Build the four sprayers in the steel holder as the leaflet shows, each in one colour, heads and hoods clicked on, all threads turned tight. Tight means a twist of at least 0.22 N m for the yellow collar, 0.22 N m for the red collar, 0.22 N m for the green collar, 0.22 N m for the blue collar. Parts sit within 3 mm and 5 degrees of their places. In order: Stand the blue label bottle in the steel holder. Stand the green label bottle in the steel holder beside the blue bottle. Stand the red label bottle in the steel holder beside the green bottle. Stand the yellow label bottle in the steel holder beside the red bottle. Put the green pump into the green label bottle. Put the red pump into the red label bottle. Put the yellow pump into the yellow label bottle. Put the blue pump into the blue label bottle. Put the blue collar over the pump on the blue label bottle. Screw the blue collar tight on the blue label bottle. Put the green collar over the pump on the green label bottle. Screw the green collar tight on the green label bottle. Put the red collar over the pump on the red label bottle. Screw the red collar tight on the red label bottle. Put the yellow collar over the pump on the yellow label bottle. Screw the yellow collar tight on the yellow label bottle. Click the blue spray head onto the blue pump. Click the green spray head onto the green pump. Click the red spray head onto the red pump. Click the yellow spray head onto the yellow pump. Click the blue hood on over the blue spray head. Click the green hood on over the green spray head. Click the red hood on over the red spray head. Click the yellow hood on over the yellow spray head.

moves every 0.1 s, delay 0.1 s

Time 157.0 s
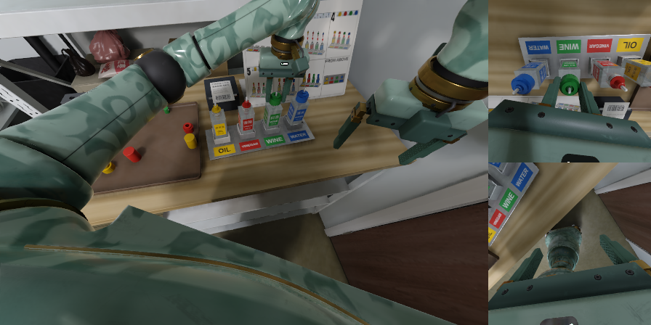C560 R561565293500600500595500469110e620512252 L522580350499600500401499511035e459547323 E518560

L501500499500550498500e499501500
L501500499500550499500e499501500
L500500499500550499500e500502500
L500500499500550498500e499502500
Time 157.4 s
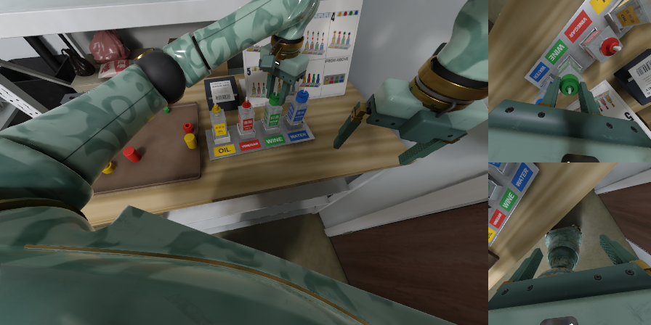C560 R561565293500600500595500469110e621512251 L522580350499600500436499577035e459547322 E518560

L500500499500544498500
L500500499500534499500
L501500499499521500500
L500500499499509500500
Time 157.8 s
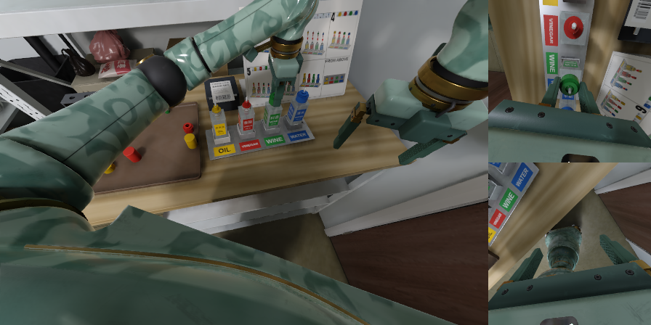C560 R561565293500600500595500469110e621512252 L522581350500600501497499600035e460549322 E518560

L500500499
hold
hold
L500500499499478500511
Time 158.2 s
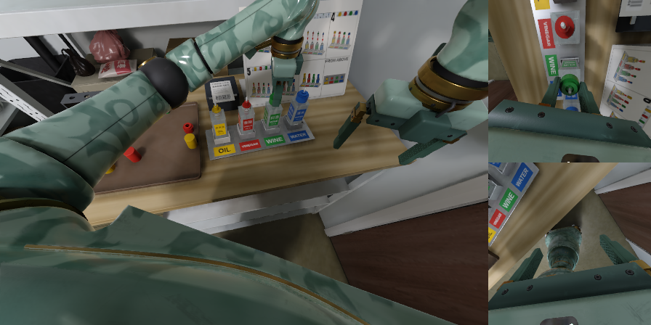C560 R561565293500600500595500469110e621512252 L522581350500600500505500600035e460550322 E518560

L500500499499457500500
L499499500500451500500
L499499500500450501500
L500499499499450501500
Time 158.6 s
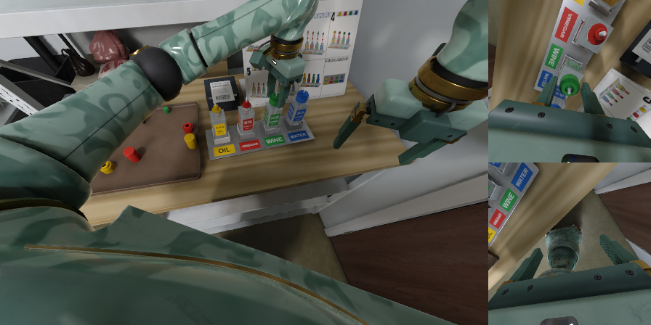C560 R561565293500600500595500469110e620512251 L522581350500600500446500584046e458546323 E518560

L500499499499450500500
L499499500500450500500
L499499500500451501500
L500499499500451501500
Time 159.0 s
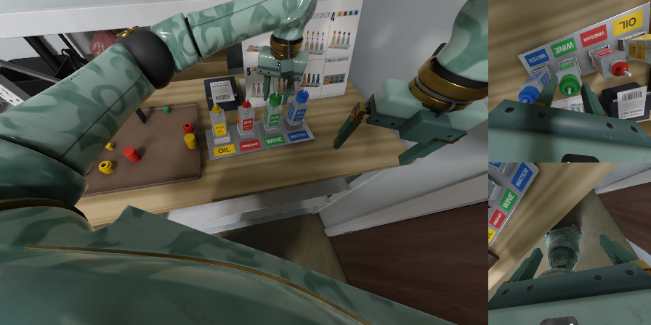C560 R561565293500600500595500469110e620512251 L522581350500600500403500523046e456539324 E518560

L500499499500450500500
L500499500500450500500
L500500500499450501500
L500500499499450501500
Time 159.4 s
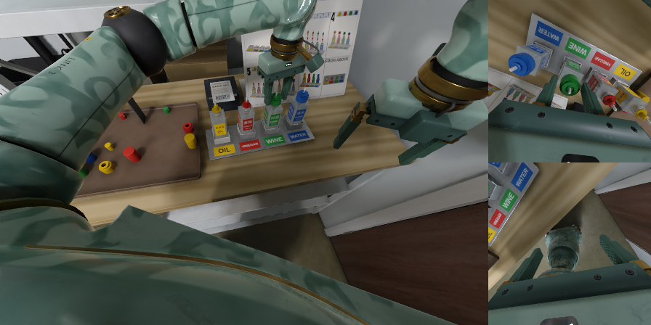C560 R561565293500600500595500469110e621512251 L522581350500600500414500448046e455533324 E518560

L500499499500451500500
L499499499500451500500
L499499500499450501500
L500499500499450501500
